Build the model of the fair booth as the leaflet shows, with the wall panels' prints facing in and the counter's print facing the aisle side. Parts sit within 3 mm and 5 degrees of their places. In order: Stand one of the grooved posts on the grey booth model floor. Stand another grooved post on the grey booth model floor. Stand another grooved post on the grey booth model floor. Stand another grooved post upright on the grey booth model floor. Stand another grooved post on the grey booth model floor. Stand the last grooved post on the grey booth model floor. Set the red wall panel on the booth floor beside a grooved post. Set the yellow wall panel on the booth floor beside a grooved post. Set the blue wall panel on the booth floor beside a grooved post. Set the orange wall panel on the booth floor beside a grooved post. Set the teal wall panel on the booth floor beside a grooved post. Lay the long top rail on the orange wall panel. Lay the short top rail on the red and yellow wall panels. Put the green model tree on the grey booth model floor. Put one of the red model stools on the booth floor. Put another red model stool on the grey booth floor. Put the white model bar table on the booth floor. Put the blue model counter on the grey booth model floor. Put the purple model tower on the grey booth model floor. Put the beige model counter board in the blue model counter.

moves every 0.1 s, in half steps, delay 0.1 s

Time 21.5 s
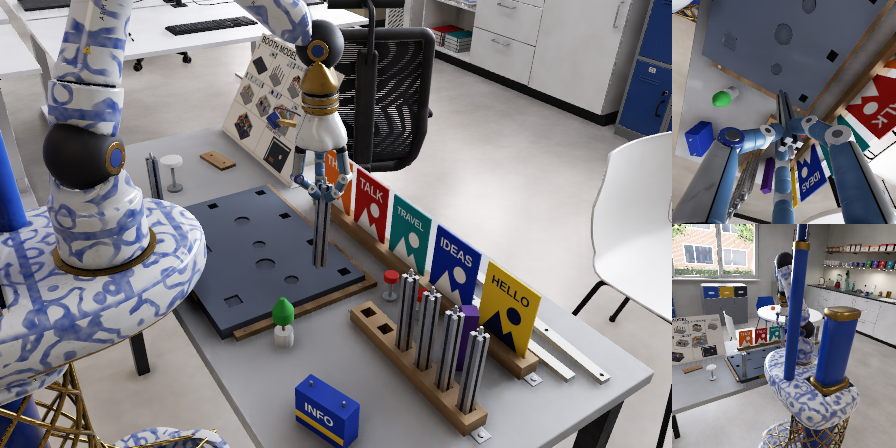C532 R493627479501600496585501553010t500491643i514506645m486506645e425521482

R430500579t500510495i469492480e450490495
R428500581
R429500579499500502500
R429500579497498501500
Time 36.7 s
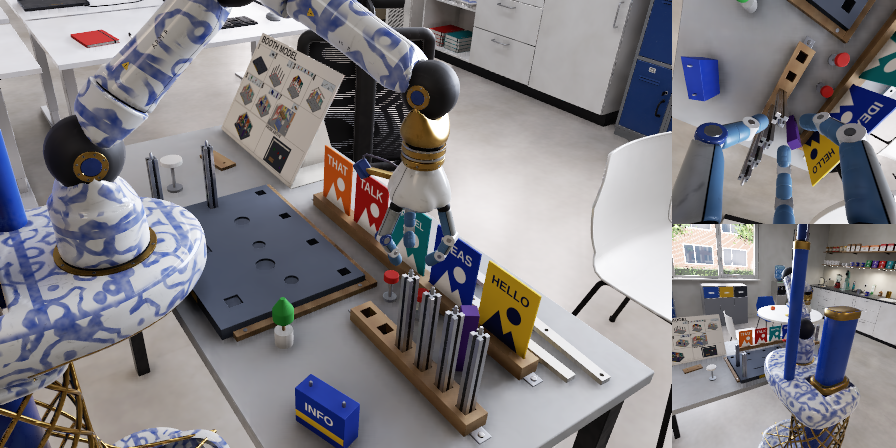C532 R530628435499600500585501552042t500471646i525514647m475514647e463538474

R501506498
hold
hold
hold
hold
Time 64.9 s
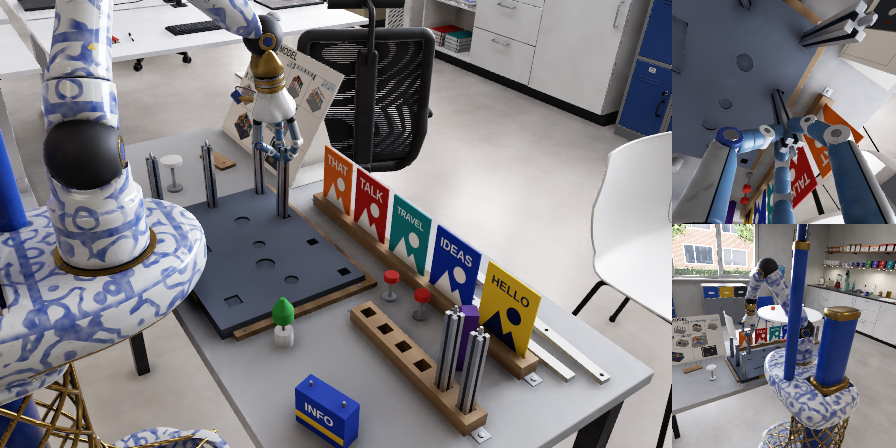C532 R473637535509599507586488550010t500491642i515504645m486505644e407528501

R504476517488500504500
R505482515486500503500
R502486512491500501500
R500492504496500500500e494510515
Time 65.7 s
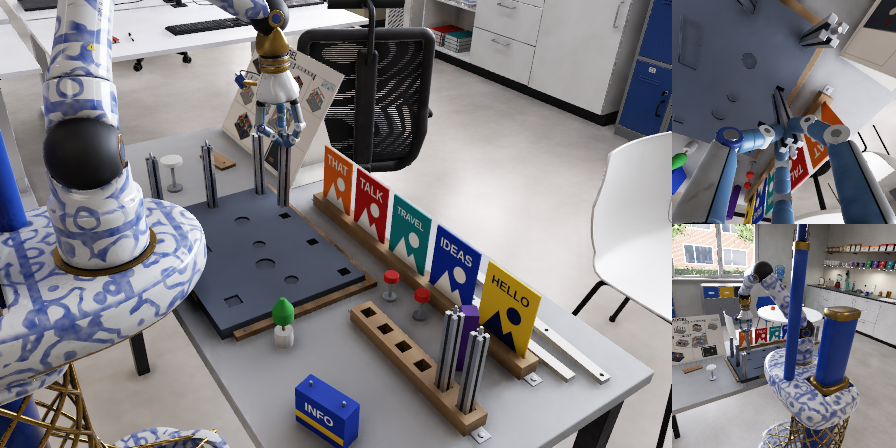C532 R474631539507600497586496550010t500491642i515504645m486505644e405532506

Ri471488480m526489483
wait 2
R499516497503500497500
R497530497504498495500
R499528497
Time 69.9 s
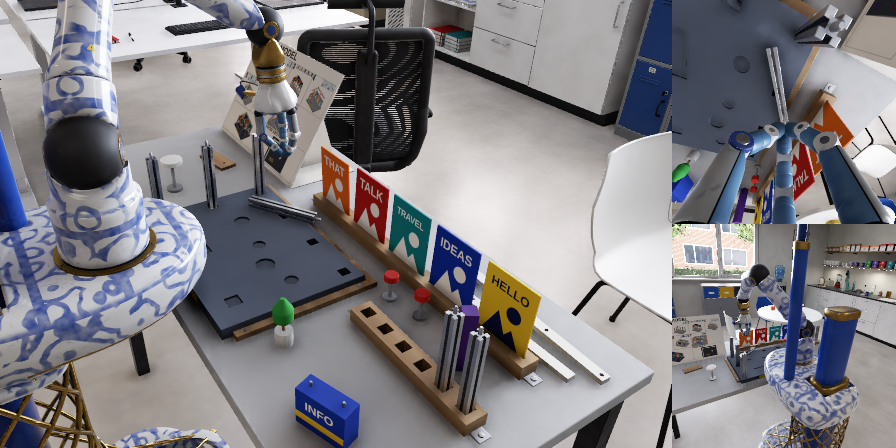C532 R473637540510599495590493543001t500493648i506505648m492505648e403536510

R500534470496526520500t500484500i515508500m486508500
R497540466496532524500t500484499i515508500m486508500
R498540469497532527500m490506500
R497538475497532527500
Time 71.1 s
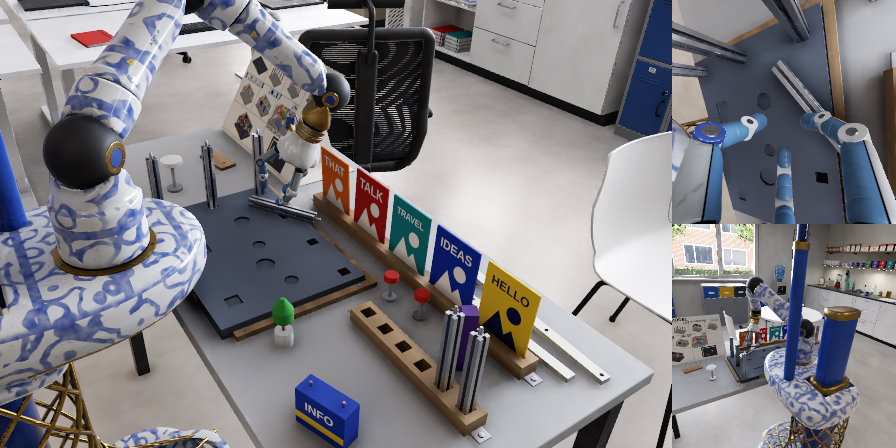C532 R471657532454588508586547481045t500469646i526515647m474515647e435552518

R519510521511526522500
R518506518509522519500
R512504512508514512500
R507502505504508506500
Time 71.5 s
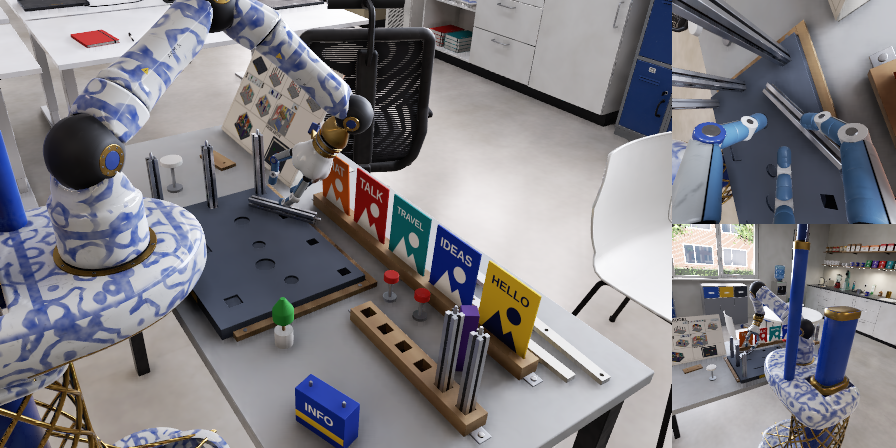C532 R474659536442578524571562468045t500469646i526515647m474515647e447559517

hold
hold
hold
hold
hold
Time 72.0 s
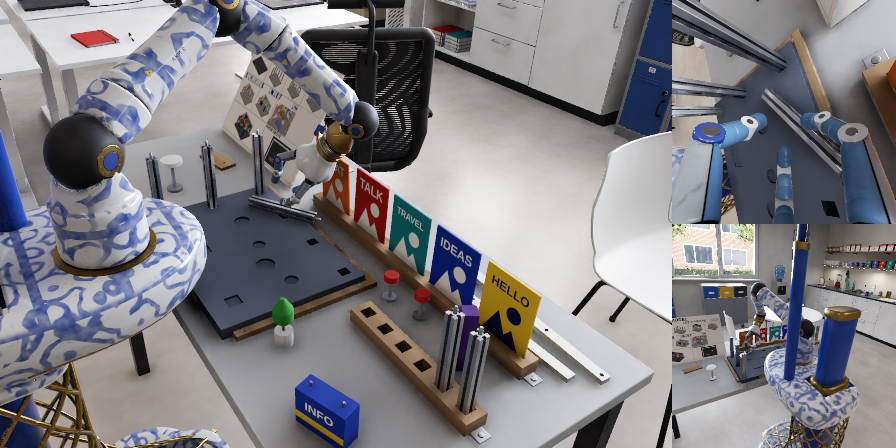C532 R475659537441576527569565467045t500469646i526515647m474515647e449560516

R495510502500500496500
R490522504497500492500
R490532504497500492500
R492536503499500493500e489516515
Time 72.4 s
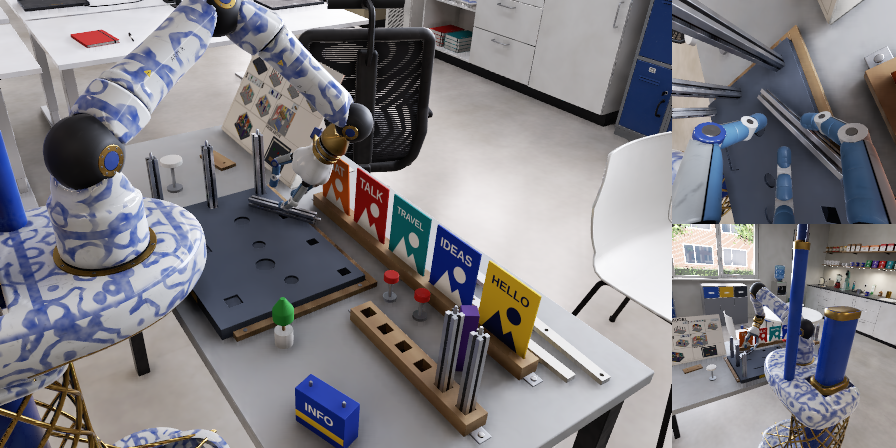C532 R474662538444578526571562466045t500469646i526515647m474515647e448560517

R496532500
R498526499
R500518500
R500512500
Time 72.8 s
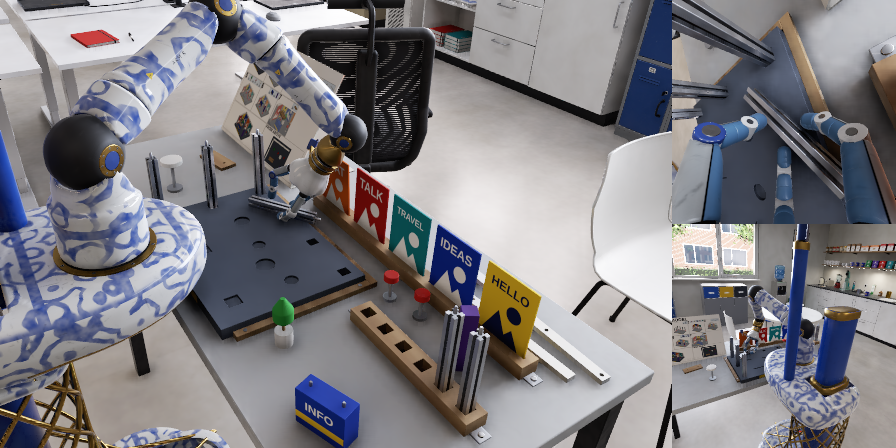C532 R473669538445580526572560466045t500469646i526515647m474515647e447564519

hold
Ri500502500
hold
Rm499503501
Rt500502500i498501501m501501501
Rt500508501i493498501m506498501
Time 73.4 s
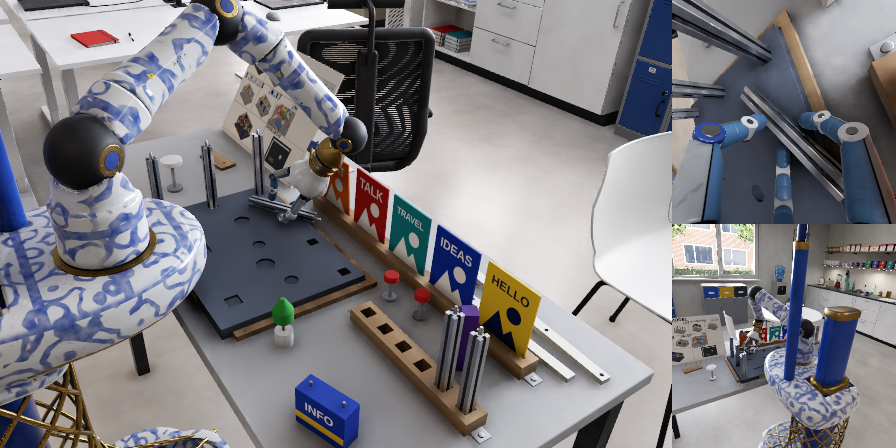C532 R473670538446580526572560466043t500469646i526513646m474513646e448565519

Rt500511501i490496501m510496501
Rt500512500i489496500m510496500
Rt500504499i495499499m504499499
Rt500508496i489495495m510495495
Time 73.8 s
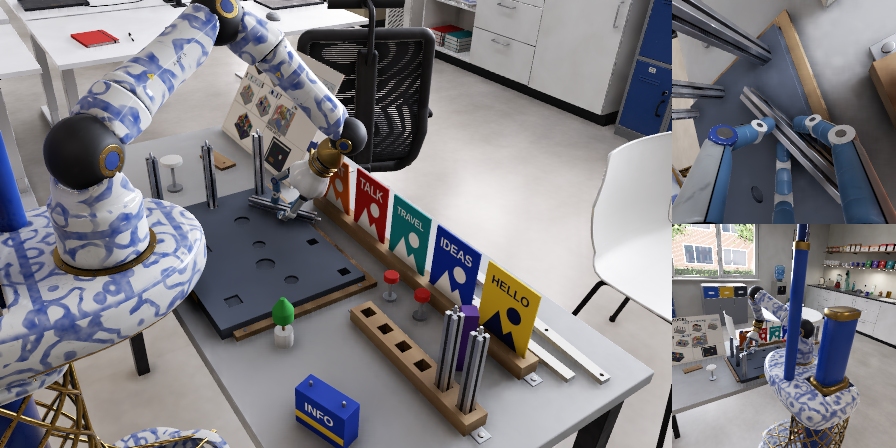C532 R473670538446580526572560466023t500481647i517509647m483509647e448565519

Rt500505497i493496496m506497497
Rt500506498i492496496m507496497
Ri492495497m508496497
Rt500506498i490495496m510496496
Rt500507497i489494495m511495495
Rt500508497i488494494m512495494
Ri487493493m513494494
Rt500509496i486492492m514493493
hold
Rt500510495i484491491m516493491
Rt500511495i483491490m517492491
Rt500511495i482490489m518492490
R500496500t500512495i481490489m519491489
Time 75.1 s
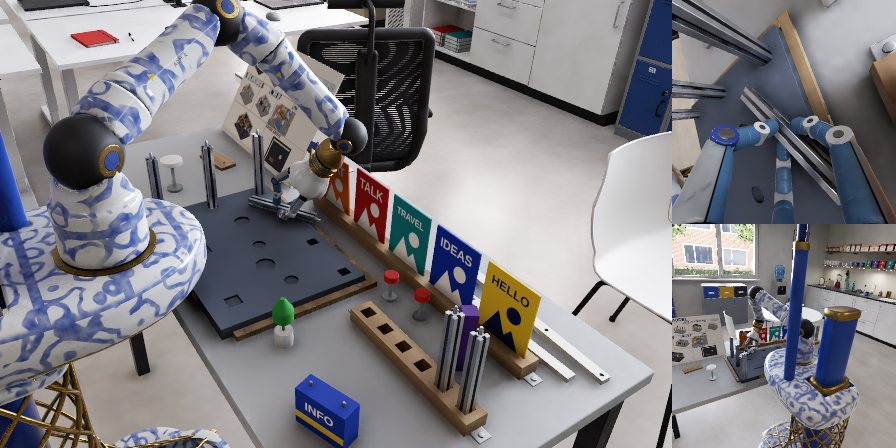C532 R473670538445579526572561466017t500484645i515508646m485508646e448565519

R500488500t500512494i480490487m520491488
R500482500t500512494i478489486m521490487
R500478500t500510495i479490487m520491488
R500472500t500508496i480491488
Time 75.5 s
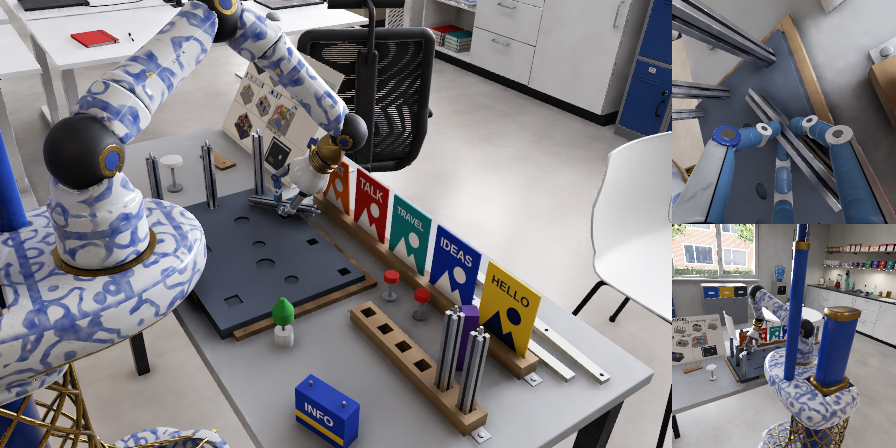C532 R473667538445580526572561466014t500488644i515506646m485507645e447563519

R500468500t500506497i480492488m520493488
R500464500t500504498i480493488m520494489
R500468500i479494489
R500474500t500505498i478494488m521494489
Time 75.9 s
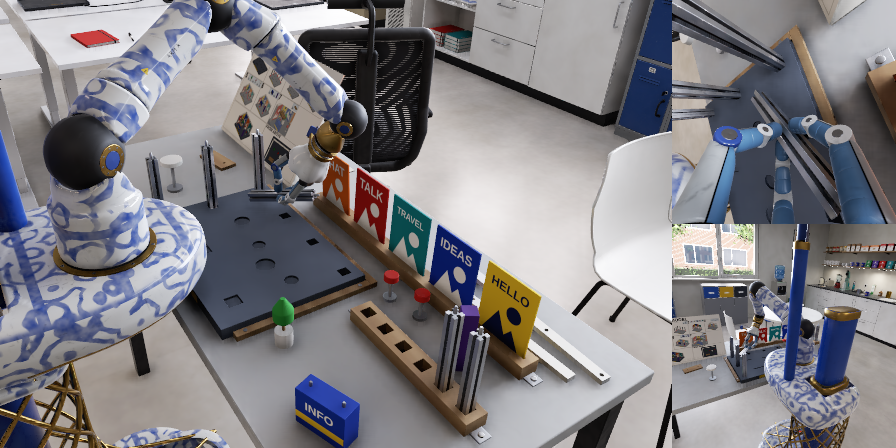C532 R473660538446580526572560466013t500489643i515506645m486506645e445558517

R500484500t500507497i476493486m523493487e493494501
R500492500t500508496i474492484m525492484
Rt500509496i473491483m526491484
Rt500508496i473492484m526492484
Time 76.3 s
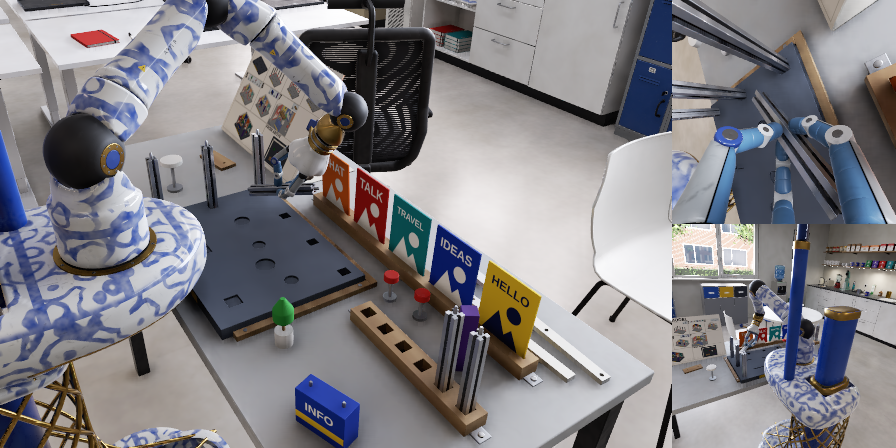C532 R473658538446580526572560466012t500489643i515506645m486507645e444556517

Rt500507496i474493484m525493485
Rt500506497i475493485m524493486
Rt500505497i475494485m524494486
R499498497t500504498
R496496490492502499500
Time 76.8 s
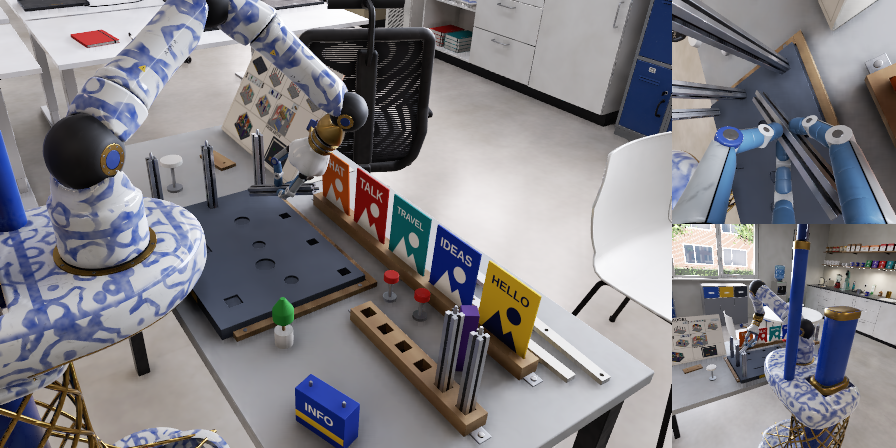C532 R473658538446580526572560466012t500490643i515506645m486507645e444556517

R492494482484502498500
R490494472474502496500i474494485
R492494466467504495500
R494492463466506493500t500503499
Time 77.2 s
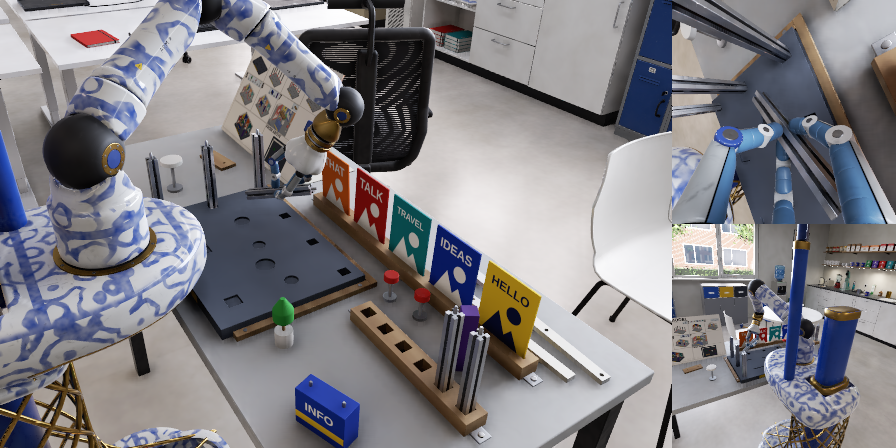C532 R472657534448583517573554458012t500490643i515506645m486507645e440555518

R496492464465506490500
R497488464466506488500i474495485m525494485e456502518
R501486466467506484500t500503499
R505484467468506483500t500502499m524495486
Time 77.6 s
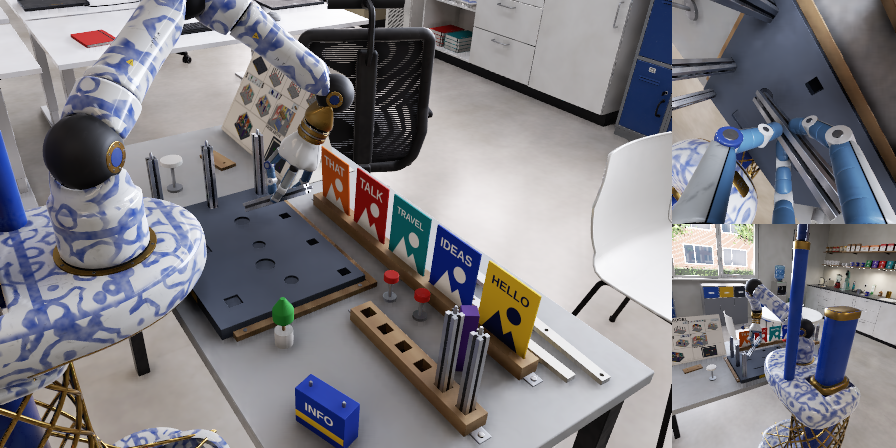C532 R471655525454589498573536443013t500489644i515506645m486507645e432554521

R509484467468506483500
R512486470471506481500t500501499i475496485
R514488476474506479500t500501500m524496486
R516488476475506477500i474496485
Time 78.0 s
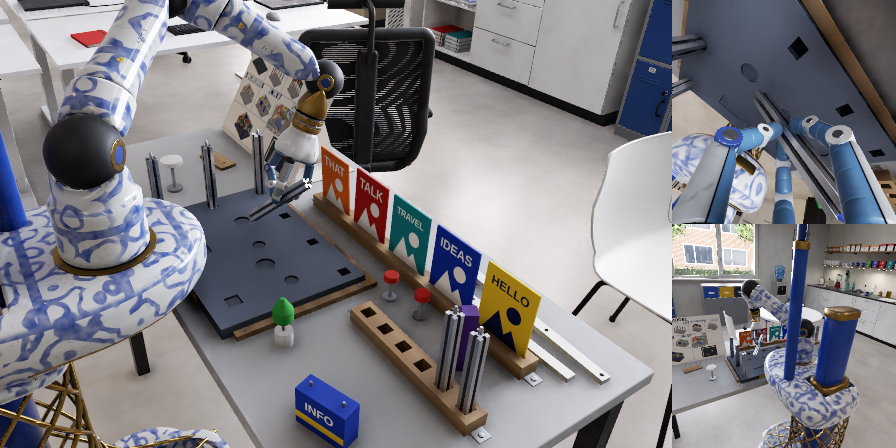C532 R473652518466592479573512433013t500489644i515506645m486507645e424555524

R519488480478504476500i473495485m526495485e460522518
R522490483478504474500i473496484
R521494487481506473500i473496485m525495485
R522496489485506474500t500501500i474496485m525496485
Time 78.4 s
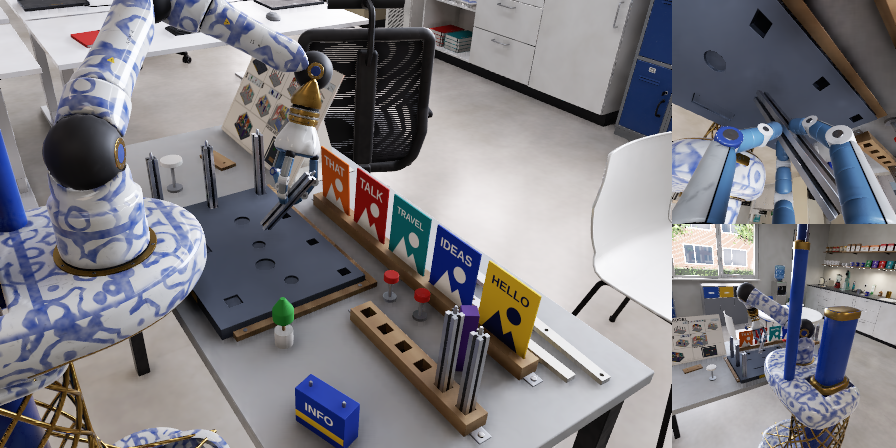C532 R478649513482592465570487430013t500489644i515507645m486507645e415559527

R525496491485504474500t500500501m525496486
R526498495487504473500i475496486
R524500499490504472500i475497486m524496486
R523502501492504473500i476497487m523496487
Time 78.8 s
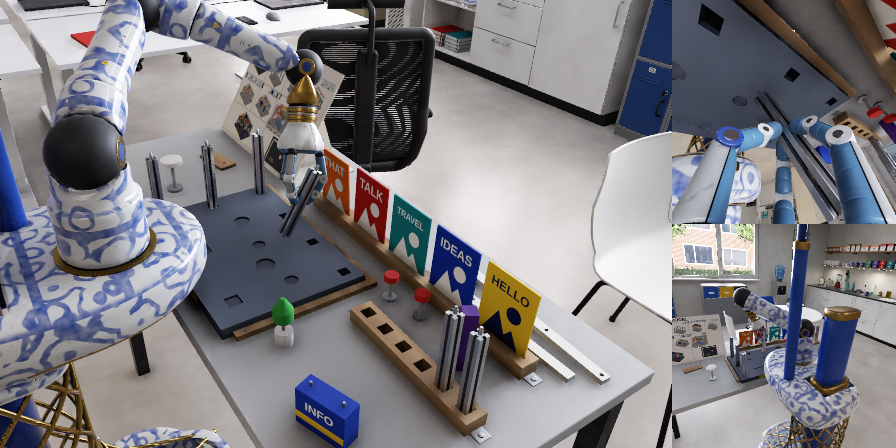C532 R484649511499589455562466430013t500489645i515507645m486507645e409564530

R524502504494502474500i477497488m522497488
R521500507495502474500t500499500i478497489m521497489
R517496507496502479500i479498489
R511496505497500486500m520497490
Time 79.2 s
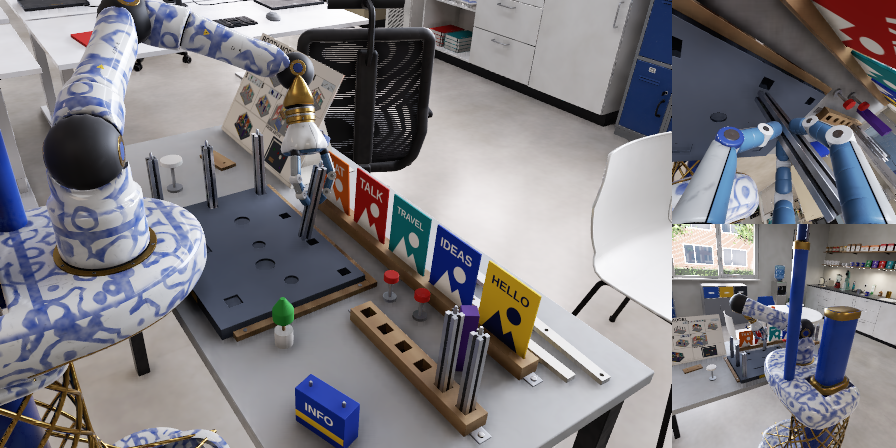C532 R489649512515586451552451430013t500488645i515507645m486507645e403570533

R508498501499500491500m520497489
Rt500501499i477497488m522497488
Rm522496488
Ri476497487m523496487
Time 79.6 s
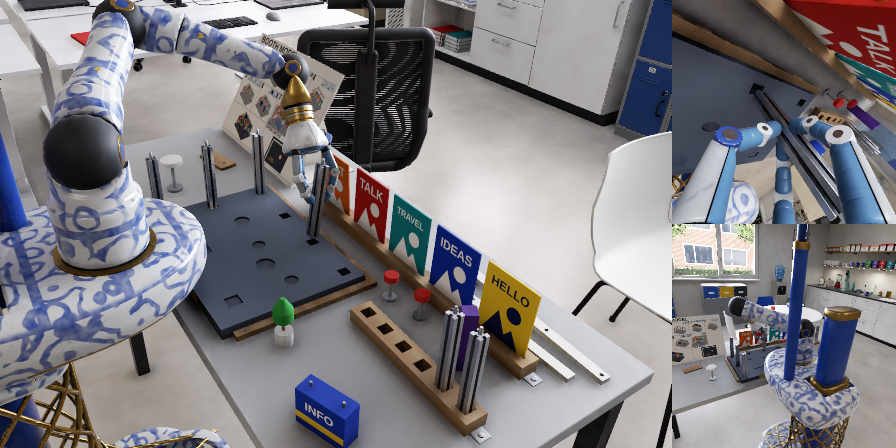C532 R491648512521584450548446431014t500488645i515507645m486507645e401573533

Rt500502499i475496486m525495486
Rt500503499i473495484m526494484
hold
hold
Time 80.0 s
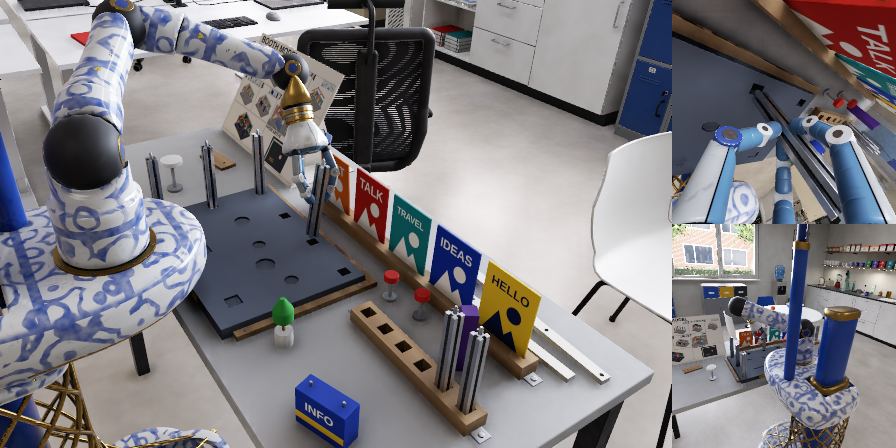C532 R491649512521584450548446431013t500488644i515507645m486507645e401573533

Rm526495485
R500500500t500502499
R499508502500498500500i473496484
R499516502499498497500t500501499
R497516501t500501500m526496485
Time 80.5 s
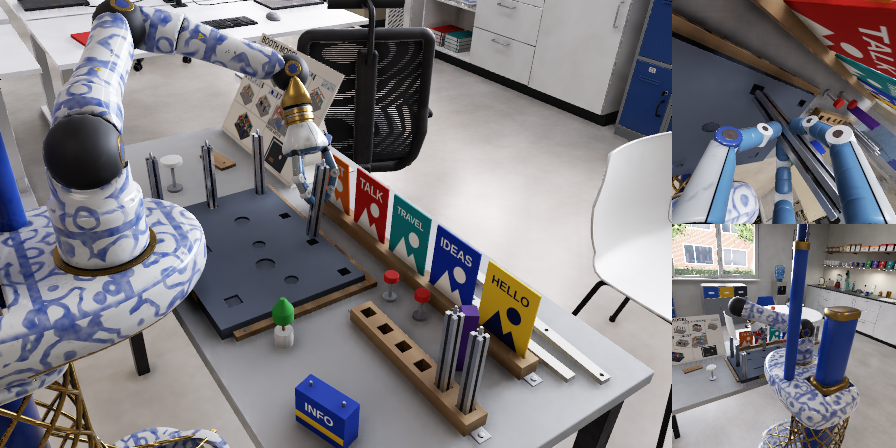C532 R491649512521584450548446431013t500488644i515507645m486507645e401573533

R498512499
R500506500t500502499i472495483m527495483
R500502500t500502499m527495484
Ri472496484
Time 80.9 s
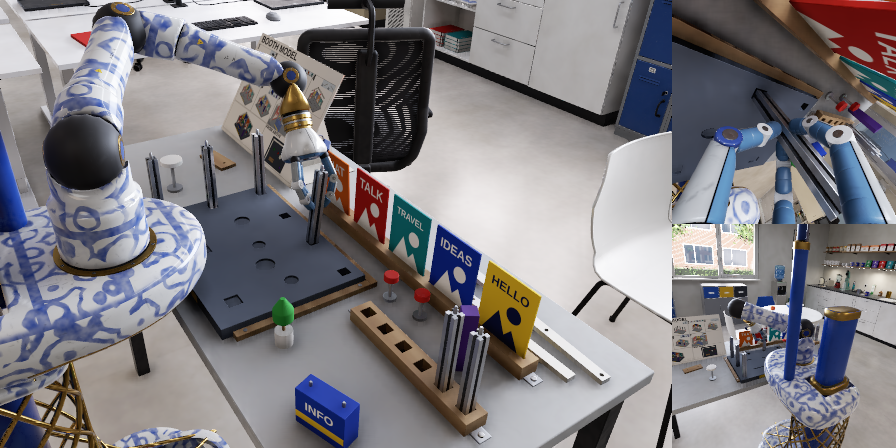C532 R491652513522583449548445431013t500488644i515507645m486507645e400575534

Rt500501500
hold
hold
R503500499502500501500
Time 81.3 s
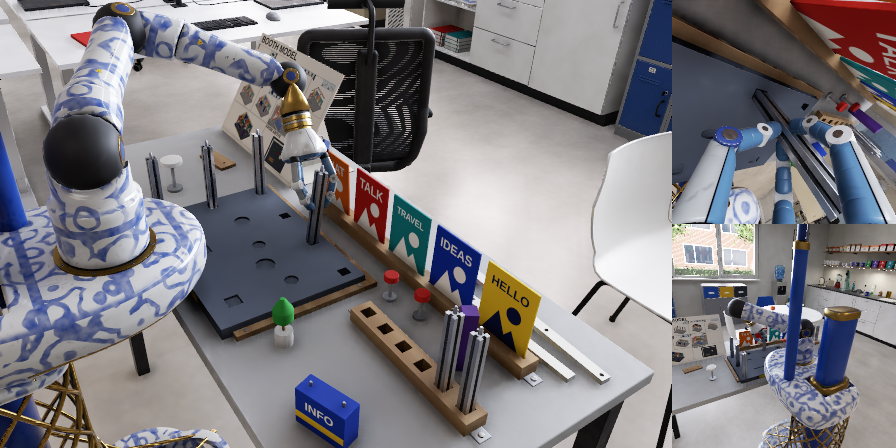C532 R491652513522583449548445431014t500488644i515507645m486507645e400575534

R505500498504502502500m526495485
Ri473496484
R502500501
R502500501i473496485
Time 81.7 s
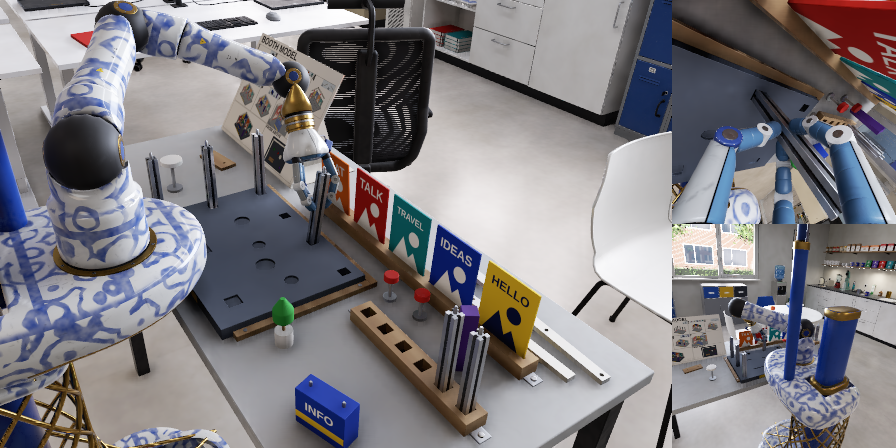C532 R492653512521584451548447430014t500488644i515507645m486507645e402574534

R502502501m525496486
R500504500i474496485
R498504499501500498500
R493504501499500493500
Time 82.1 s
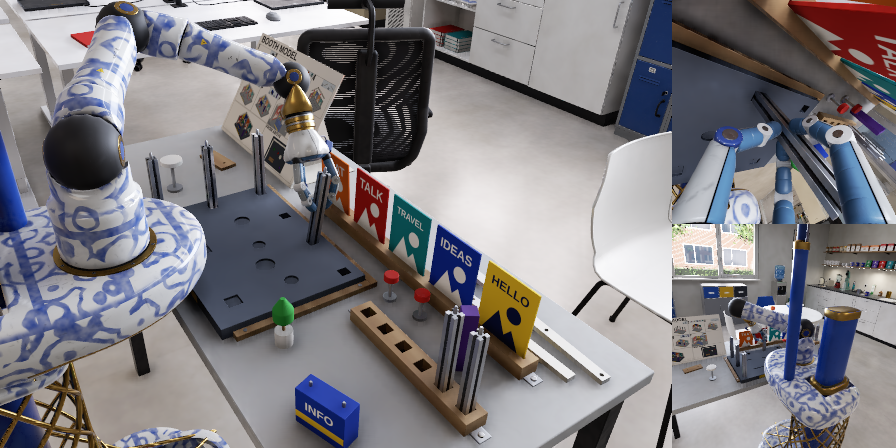C532 R492653512521584450548447430014t500488644i515507645m486507645e402574534

R488504502496500488500
R486504503498500484500
R486504503498500484500e459526500
Re471522501
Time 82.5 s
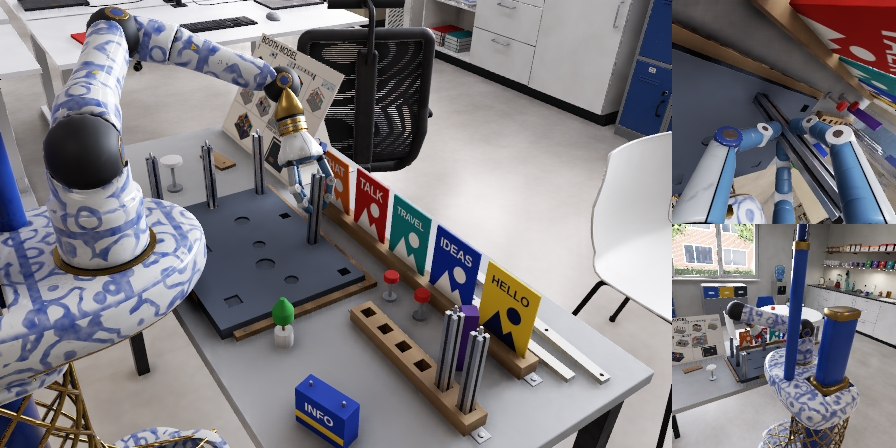C532 R490654513528582450543442431014t500488644i515507645m486507645e396577534

hold
hold
R498498499
R498500499
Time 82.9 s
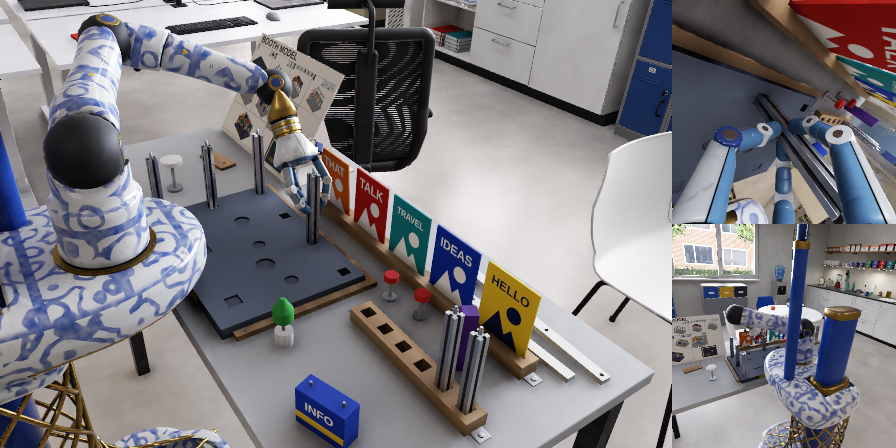C532 R489655513531580449541440431014t500488644i515507645m486507645e392580534

R500508500
R500514500
R500510500
hold
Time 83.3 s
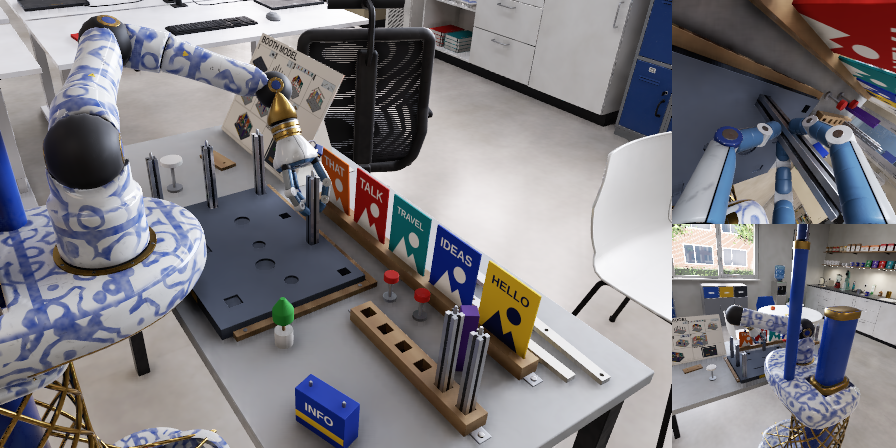C532 R489656513531580449541440431014t500488644i515507645m486507645e392581534

hold
Ri482493490m517493491
R501500498t500501500i493499497m507499497
Rt500499500i500501500m500501500
Rt500499500i501501500m499501500
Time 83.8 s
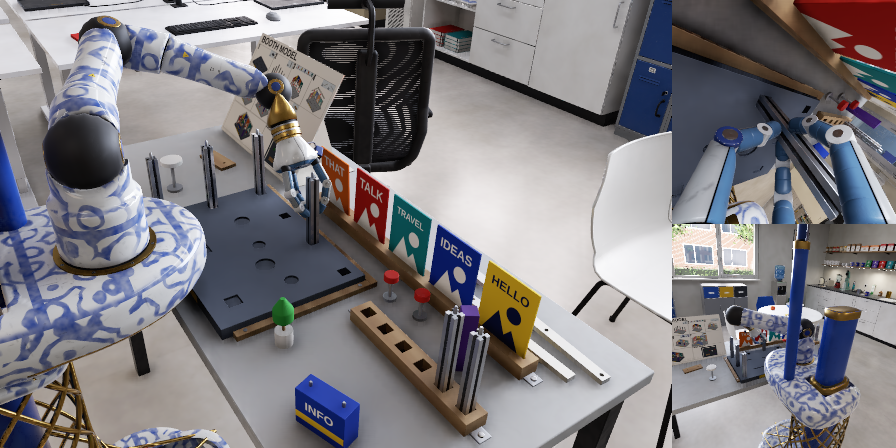C532 R489657513531580449541440431015t500488645i516506645m485507645e393581534

Rt500497500i501501500m499501500
Rt500497500i501501500m499501500
R500500500t500492501i504504500m496503500
Rt500488501i509507500m490507500
Rt500489502i507506501m491506501
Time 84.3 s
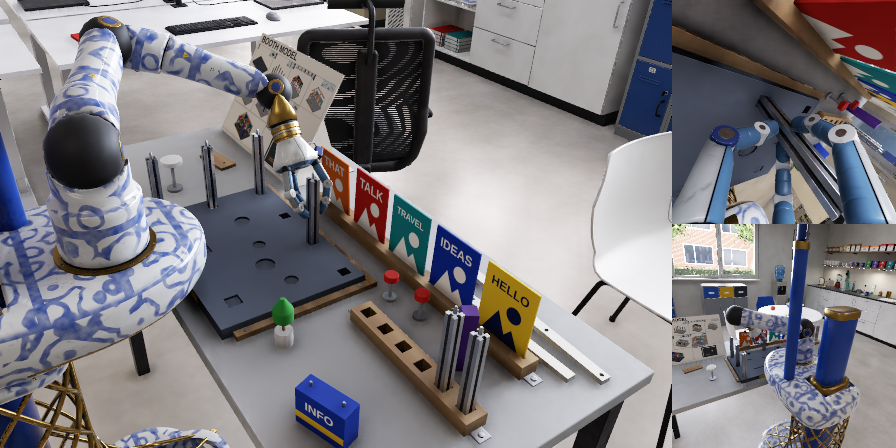C532 R489657513531580449541440431021t500483645i518508646m482509645e393581534

Rt500492501m495504501
Rm499501501
hold
hold
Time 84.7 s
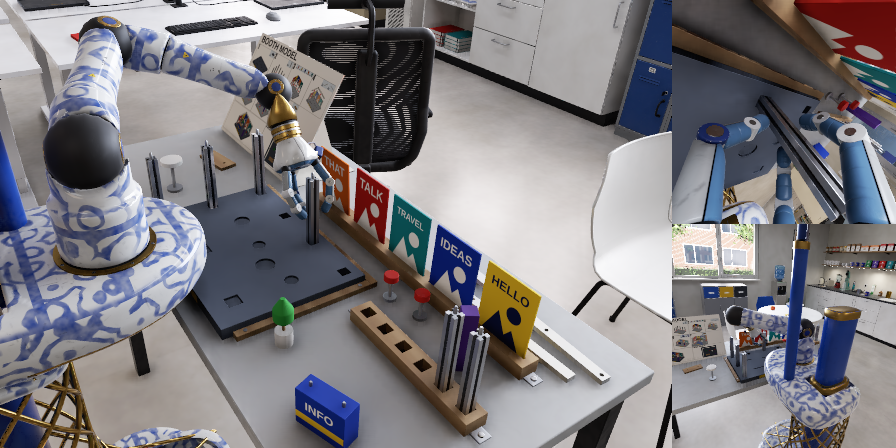C532 R489657513531580449541440431041t500472646i525514647m475515646e393581534

hold
R495488507
R491474516
R487458521
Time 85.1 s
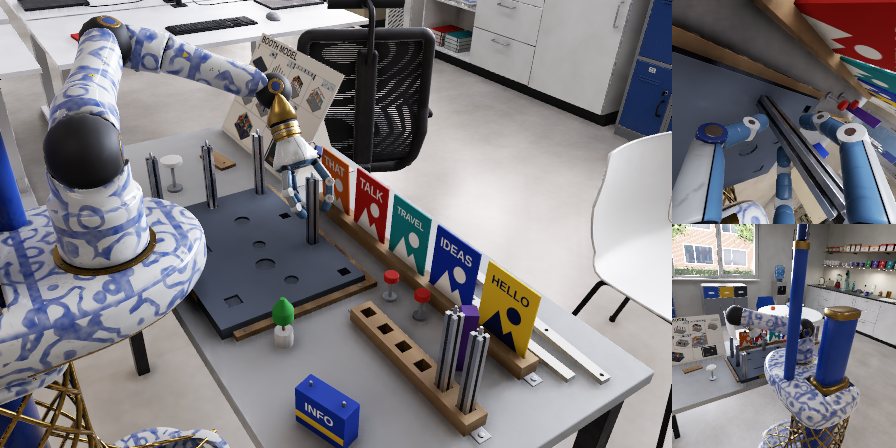C532 R488656514531580449541440431041t500471646i525514647m475514647e392581534

R486442523
R489428515
R495422507
R499434502
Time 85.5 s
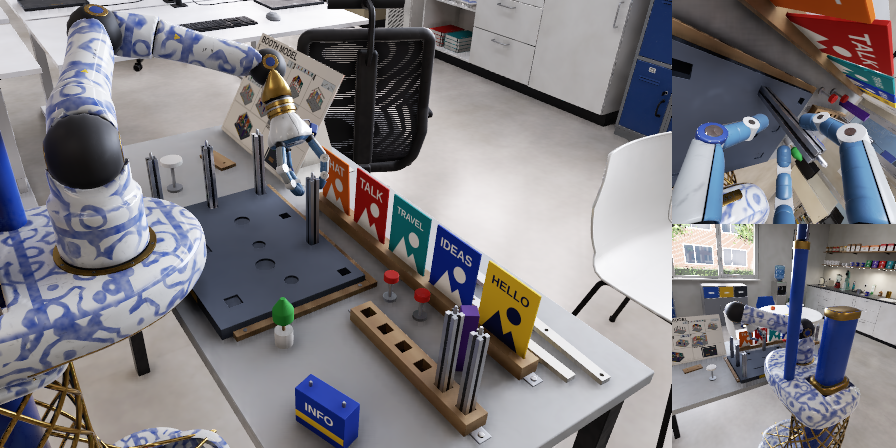C532 R486643518531580449541440431041t500471646i525514647m475514647e389575532

R500452500
R501468498
R501484498498500499500
R502494501
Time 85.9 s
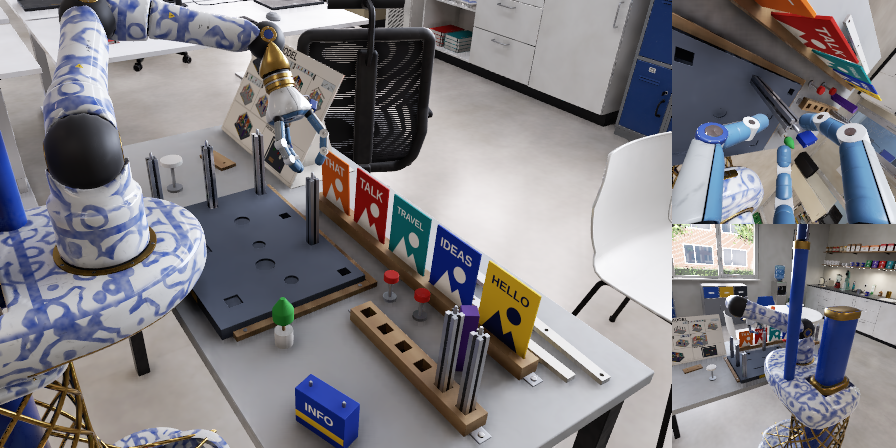C532 R485632518531580449541440431041t500471646i525514647m475514647e388569530

hold
hold
hold
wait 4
R502488486500498504500e503494497
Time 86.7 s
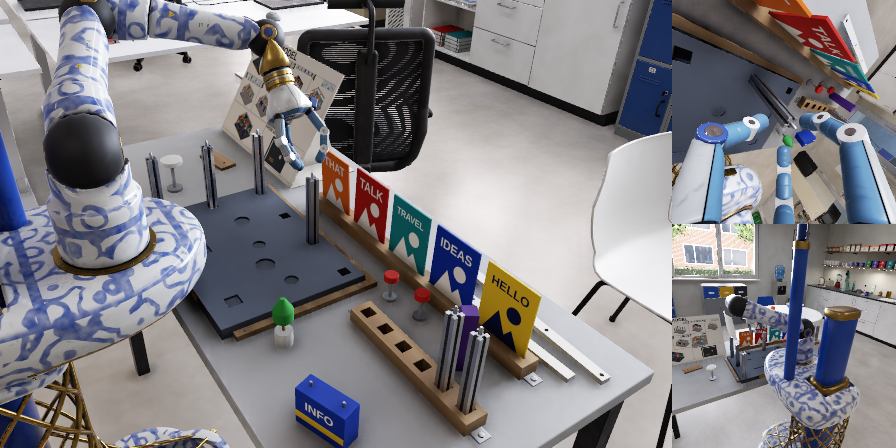C532 R485631518531580449541440431041t500471646i525514647m475514647e388569530

R504476469498494510500e509478493
R505472450497490518500
R510472433496488524500
R514488424497486529500
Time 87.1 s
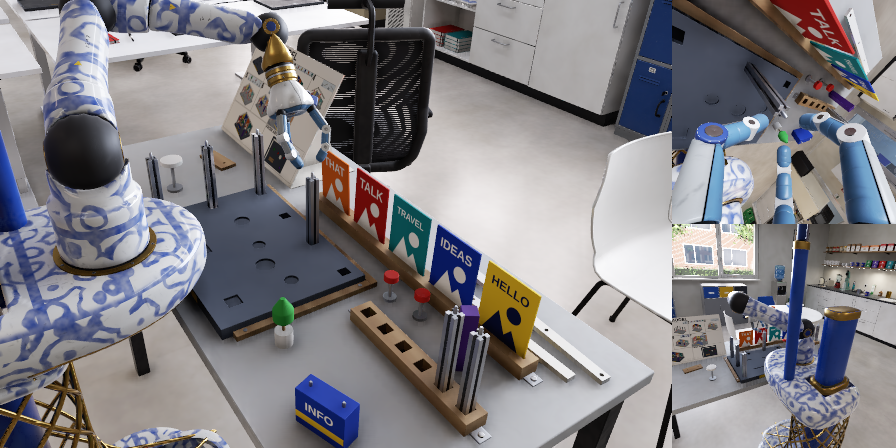C532 R486627512527582449549443434041t500471646i525514647m475514647e390563528

R514508419496482531500
R516516420499480530500
R518516419503480529500
R520510420505478530500
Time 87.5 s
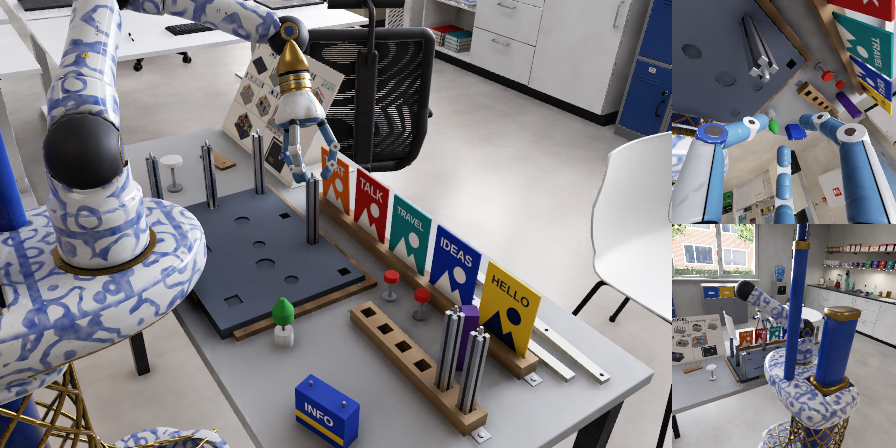C532 R489628494515586451569455443041t500471646i525514647m475514647e402552523

R522502420507476531500
R525498424508474527500e569460459
R526498426509474525500
R529498430511474522500
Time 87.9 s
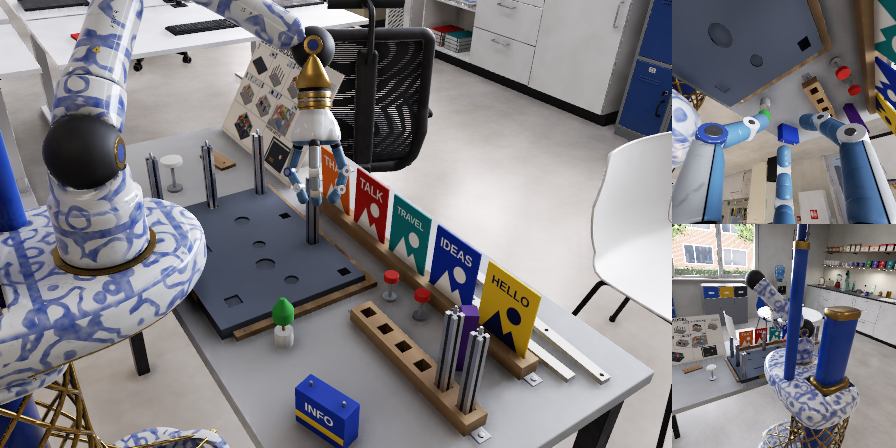C532 R493630477503590457586476455041t500471646i525514647m475514647e417542515

R532498433513474521500
R533498436514474519500
R536498439513474516500
R539500438514472514500
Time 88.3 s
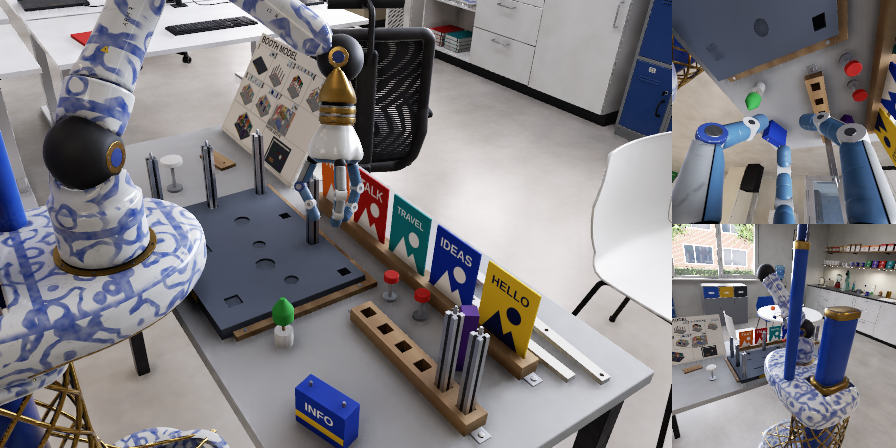C532 R500629462495594465596495472041t500471646i525514647m475514647e433535503

R540500439516472513500
R542498440518472509500
R546498441517472507500
R548498442515472506500e553508450
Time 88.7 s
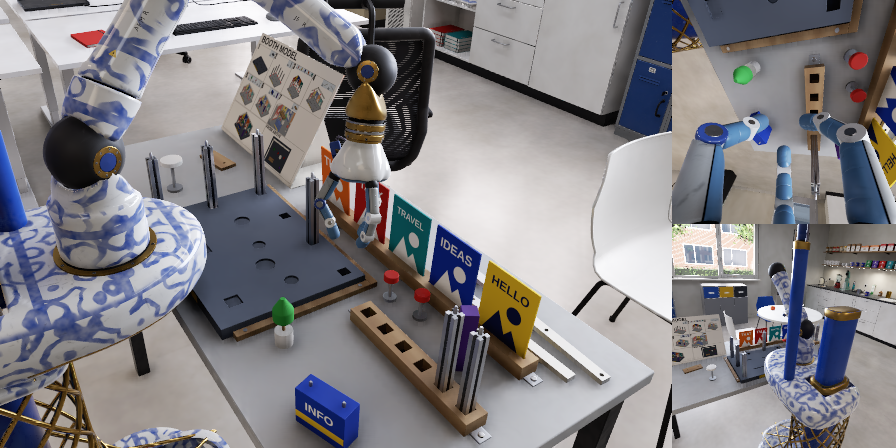C532 R509630449491597475600507493041t500471646i525514647m475514647e446533490

R550500443516470504500e551512450
R553500440516470502500e552514443
R556498437515470500500
R558500438514468497500
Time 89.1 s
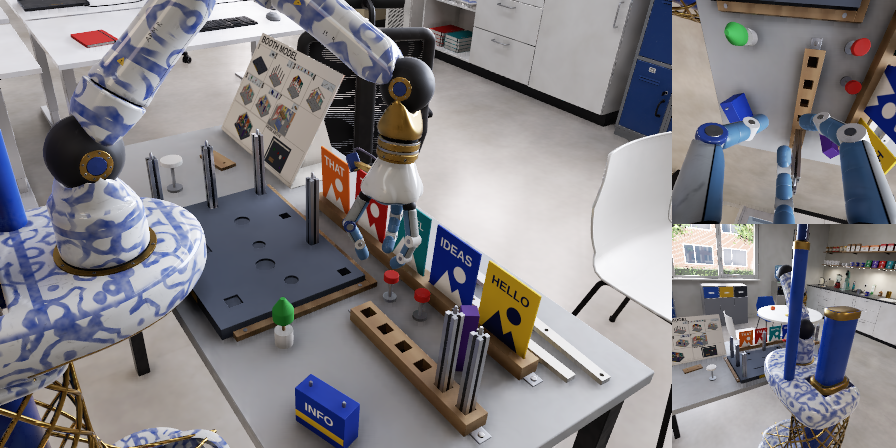C532 R520629436491598485598511516041t500471646i525514647m475514647e459535478

R557500439513468495500
R559498440513470495500
R559500442511472494500
R551502450509476493500
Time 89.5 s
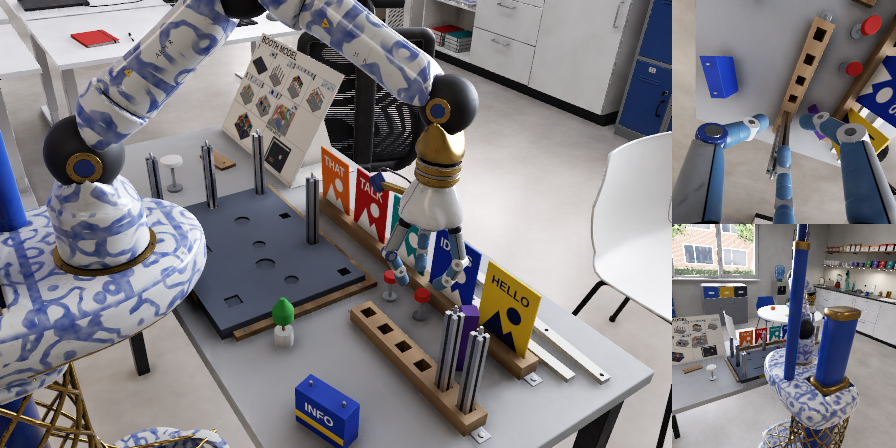C532 R533629423495600494591507540041t500471646i525514647m475514647e469541464

R542500461508480492500
R528500475504486495500
R514502486502494496500
hold
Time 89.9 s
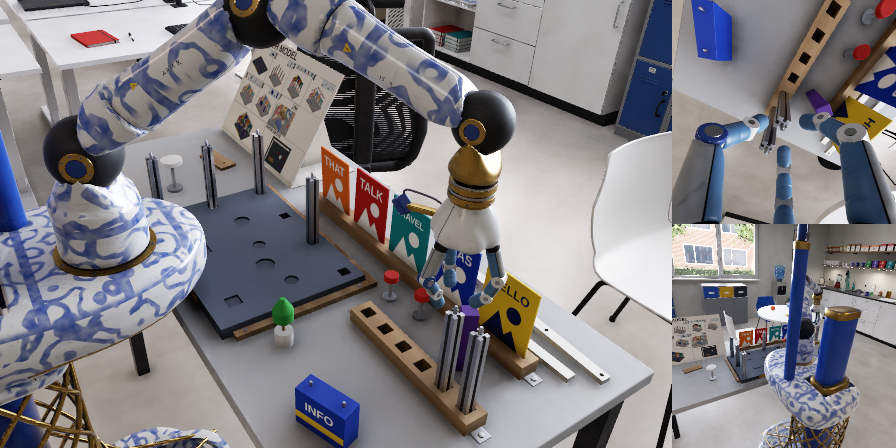C532 R542629414499600499584502554041t500471646i525514647m475514647e475546454

hold
hold
hold
hold
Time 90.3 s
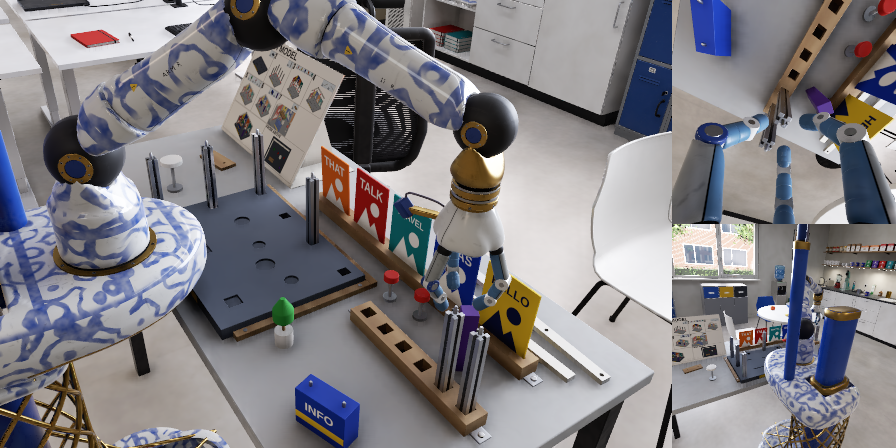C532 R543630413500600499584501555041t500471646i525514647m475514647e475547453

R503516499t500505500i496498500m504498500
R504532500500502500500
R504540502i495497500m504498500e514520508
R502542501t500505500i495497500m504497500e514520508
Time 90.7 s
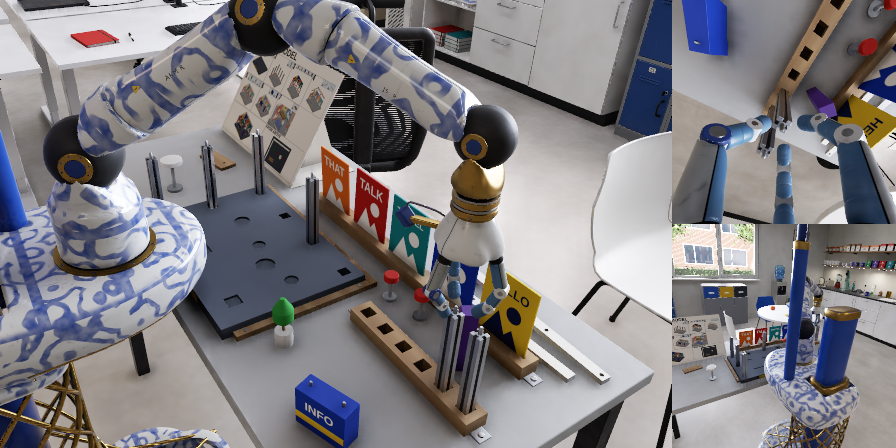C532 R543634413500600500584500554034t500476646i522513647m478513647e476548453

R500534500i495497500m504497500e509514504
R499518497t500504500i495497500m504497500e504506500
R500508500t500505500i495497500m505498500e502502501
Ri495497500m505498500
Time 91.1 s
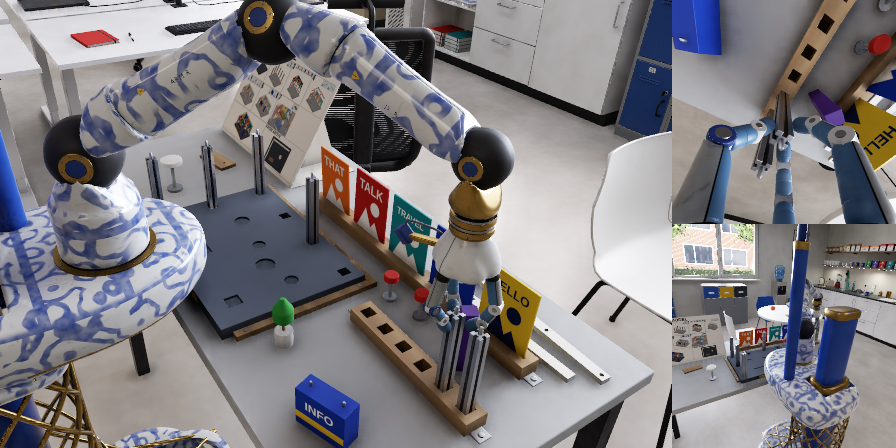C532 R543640413500600500584501554024t500480646i517510647m482510647e478551454

Rt500501500i498499499m501500499
Rt500508496i487493493m512493493
Rt500517491i476487484m523487485
Rt500523486i470483477m530483478
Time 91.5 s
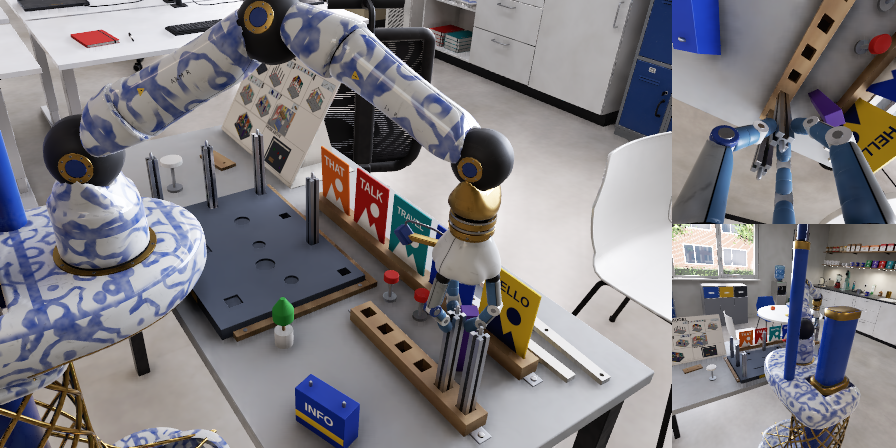C532 R544641413500600499584500554020t500482646i515508647m484509646e478551454

Rt500522487i471484478m529484479
Rt500517490i471487479m529488480
Rt500512493i471489480m529491482
hold
Ri470490480m530492481
R498496499
hold
